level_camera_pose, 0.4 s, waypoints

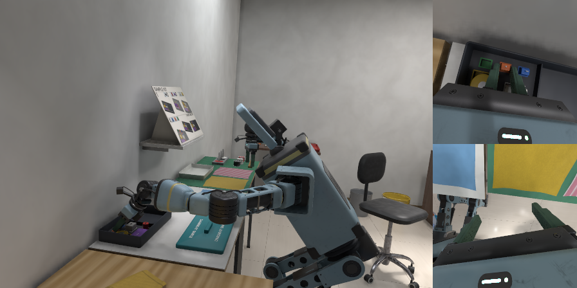R 222 428 1962, 0 100 -1, -15 1 99, 110. L -353 558 1253, -59 80 13, 22 0 98, 24. Base. Camera 1352, 1 16 99, 100 -6 0
R555607741500600499485501599110 L412640563441580513522500598024 B500500500

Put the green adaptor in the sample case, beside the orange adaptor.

L412635563441580514522500598024
